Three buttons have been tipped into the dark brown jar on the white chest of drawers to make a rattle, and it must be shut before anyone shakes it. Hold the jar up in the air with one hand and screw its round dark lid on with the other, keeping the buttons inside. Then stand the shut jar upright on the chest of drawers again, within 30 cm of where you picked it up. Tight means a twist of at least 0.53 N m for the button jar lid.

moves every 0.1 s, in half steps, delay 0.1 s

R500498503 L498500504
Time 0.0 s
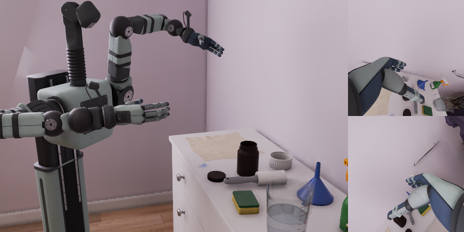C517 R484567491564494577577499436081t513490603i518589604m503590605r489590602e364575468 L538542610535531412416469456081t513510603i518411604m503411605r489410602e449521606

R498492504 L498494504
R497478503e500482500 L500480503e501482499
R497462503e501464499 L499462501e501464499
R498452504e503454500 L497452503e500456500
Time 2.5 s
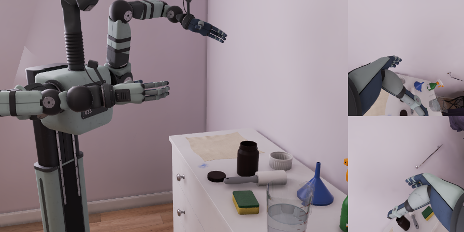C517 R486554493561499580579494440081t513493604i518587605m503588605r490588602e366559468 L540530609532531410414471459081t513527593i518395595m503394595r489395592e449506607

R528530532473484501500t500499500 L523550486500516494500t500497502i500505503m500505504r500505503e522496532
R532532536469482499500 L524558485499516493500m500504503e535498530
R530534537470480498500 L524556485499516493500t500500499m500503502
R529536536472480499500 L522556482500516494500t500498501
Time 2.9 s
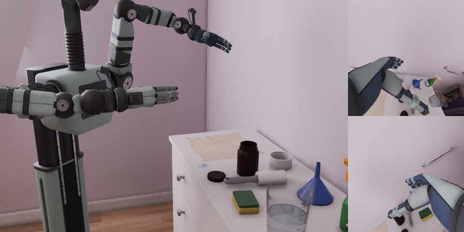C517 R493563500549517586587482454081t512491604i518586605m503588605r490588602e376554467 L545543605522529407408475471081t513525595i518400597m503399598r489399595e456505614

R529536536469482499500 L520556481500516494500t500497502
R529534536469482499500 L520556483500516494500
R527536537470482498500 L522556485500516494500t500501499e550514535
R529538539470480498500 L522556485499516493500t500498501i500503502m500502501e550518538
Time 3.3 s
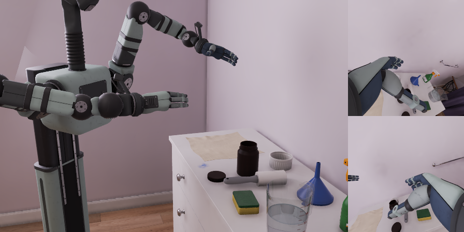C517 R499572508537537585592472472081t512491604i518586605m503588605r490588602e388549469 L550556600511529405404479483081t513522596i518400597m503399599r489399595e468508619

R529536539469480499500 L522556485499514493500t500500501i500500501m501500500e552522536
R529538536469482499500 L520558483500514494500t500498501i500501500m500501500e551524539
R529540536470482498500 L519556482500516494500t500501500i500499499m500499500e554530534
R527540537470482498500 L519556482500516494500e557536525
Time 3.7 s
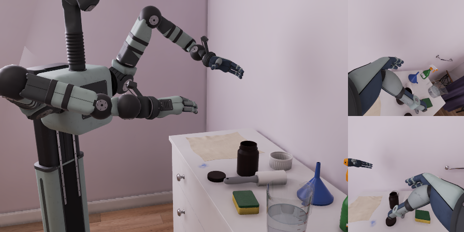C517 R505580515526554580594468491081t512491604i518586605m503588605r490588602e401546472 L554567596502528404402483493081t513521597i518401598m504400599r489399595e479514628

R529540536470482501500 L520558483500514494500m500499500e553538532
R527542537470482501500 L519558482500514494500e552542534
R527544537469482499500 L517556483500514494500e550546529
R527544537469480499500 L517556483502514493500e547550532
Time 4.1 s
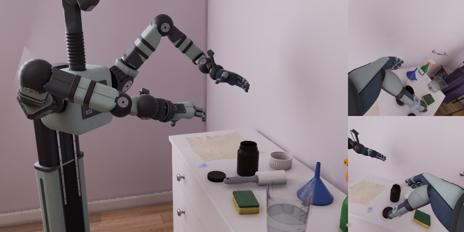C517 R512592524514574566594469515081t512491604i518586605m503588605r490588602e414543479 L559582592491529405401488505081t513522597i518400598m503399599r489399595e490523635

R527544537470480498500 L517556483500514494500e548556524
R526544536470482498500 L519558482500514494500e548560510
R526546536470482498500 L517558481500514494500
R526546536470482498500 L516556482500512494500
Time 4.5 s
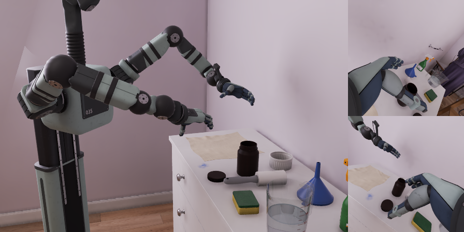C517 R519603531507587549590473535081t512491604i518586605m503588605r490588602e427542488 L563595588482529406402492516081t513522597i518400598m503399599r489399595e501536639

R526548539470482498500 L516556482500512494500e535568514
R526548539469482499500 L516556482500514494500e532572516
R525548537469482499500 L516556485500514494500
R525550537470482498500 L515558483500512494500e528580503
